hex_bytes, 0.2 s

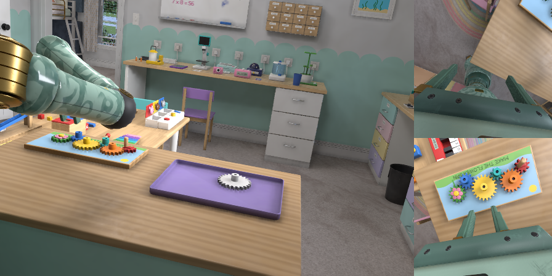R -369 332 1137, 11 94 32, 95 0 -31, 36. L -612 176 930, 0 100 0, 100 0 4, 110. Base. Camera 456, 3 29 96, 99 -11 0

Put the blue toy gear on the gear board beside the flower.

done
